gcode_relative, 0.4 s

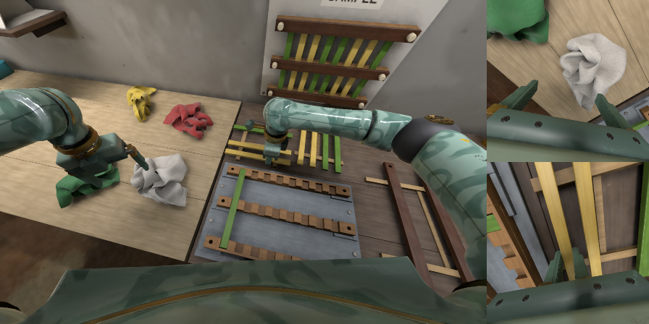R 484 -108 22, 0 0 -100, 97 -26 0, 19. L 376 323 128, 0 0 -100, 39 -92 0, 110. Base. Camera 152 -2 519, 54 -2 -84, -3 -100 0

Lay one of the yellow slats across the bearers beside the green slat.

T1 G91 G1 X-8.3 Y5.3 Z45.0 A0.0 B0.1 C5.8 S0.0
